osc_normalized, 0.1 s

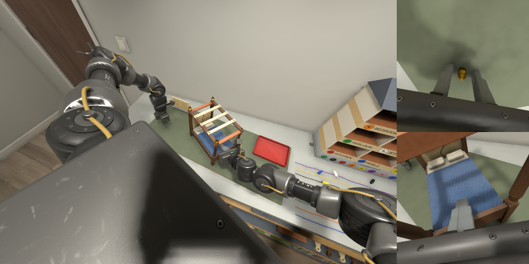R 451 240 901, 35 78 -52, 91 -41 -1, 0. L 358 635 824, -1 0 -100, -21 -98 0, 35. Base. Head 46 53. Camera 98 52 1535, 42 43 -80, 72 -69 0

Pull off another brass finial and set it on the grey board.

[0.000, 0.000, 0.000, 0.000, 0.000, 0.000, 1.00, 0.000, 0.001, 0.035, 0.000, 0.000, 0.000, 0.37, 0.000, 0.000, 0.000, 0.000, 0.000]
